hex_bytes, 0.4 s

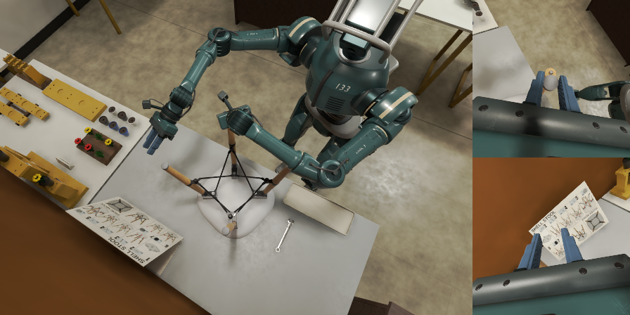R -351 787 390, -60 44 -66, -58 33 74, 33. L -70 804 535, -22 72 66, 94 -2 34, 24. Base. Camera 2003, -5 91 40, 100 6 0

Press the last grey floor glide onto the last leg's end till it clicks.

800800800800800800B3589A8018FA80981780EFFF800800800
